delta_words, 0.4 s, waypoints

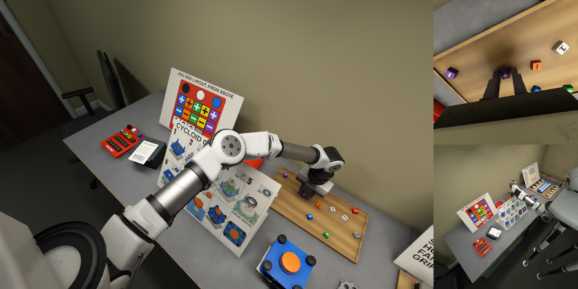R 366 704 377, 0 100 -2, 68 -1 -73, 25. Base. Camera 727, 2 74 67, 100 -2 0

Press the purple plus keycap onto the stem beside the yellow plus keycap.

R right 0 close 16 B500500500
